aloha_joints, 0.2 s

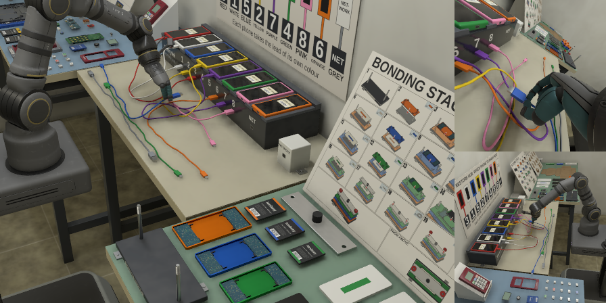R joints -26 18 -4 106 -38 71 144, 457 39 52, 23 -3 -97, -16 -99 -1, 0, tips 15 30 91, 16 42 92, 5 37 53. Torso joints 474. Base. Camera -94 -1317 802, 41 74 -54, 88 -47 2
[-0.452, 0.323, -0.063, 1.855, -0.670, 1.240, 2.518, 0.00, 0.015, 0.030, 0.091, 0.016, 0.042, 0.092, 0.005, 0.037, 0.053, 0.474, 0.000, 0.000, 0.000]

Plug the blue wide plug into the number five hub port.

[-0.459, 0.414, -0.046, 1.753, -0.721, 1.177, 2.433, 0.00, 0.016, 0.041, 0.085, 0.018, 0.032, 0.085, 0.005, 0.038, 0.052, 0.474, 0.000, 0.000, 0.000]
